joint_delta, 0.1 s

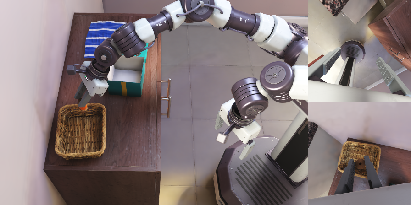R joints -58 146 33 57 -37 24 -50, 752 -443 996, 57 -5 -82, -8 -100 0, 26. L joints 153 -7 -134 96 -28 57 -159, 444 -44 1066, 0 0 -100, 0 -100 0, 104. Torso joints 617. Camera 883 216 1975, -30 -45 -84, -84 54 1

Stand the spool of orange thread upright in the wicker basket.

R501501499498499503500497 L501499498497501503499500 T475
